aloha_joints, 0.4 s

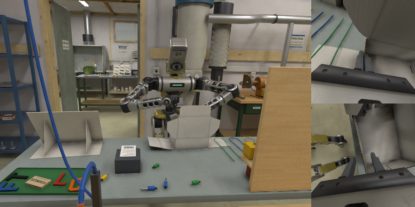R joints 60 39 -65 114 77 -84 -20, 388 -67 78, 1 34 -94, 100 -2 1, 45. L joints 90 27 -126 118 13 -78 120, 490 96 50, 84 -1 -54, -1 -100 1, 3. Torso joints 395. Base. Camera 1518 -404 550, -96 16 -25, 16 99 2
[1.573, 0.467, -2.195, 2.053, 0.226, -1.355, 2.089, 0.02, 1.045, 0.674, -1.141, 1.998, 1.346, -1.472, -0.353, 0.41, 0.395, 0.000, 0.000, 0.000]

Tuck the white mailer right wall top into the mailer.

[1.560, 0.462, -2.205, 2.037, 0.218, -1.343, 2.091, 0.03, 1.121, 0.694, -1.075, 2.021, 1.451, -1.555, -0.335, 0.41, 0.395, 0.000, 0.000, 0.000]
